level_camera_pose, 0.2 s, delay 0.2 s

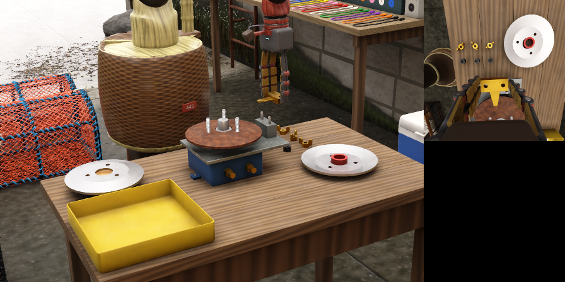R 151 541 1676, 0 100 -1, 44 -1 -90, 63. Base. Camera 727, -2 37 93, 100 4 0
R538635669500600499544499410063 B500500500

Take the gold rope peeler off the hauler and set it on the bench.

R559635690501600499544499410054
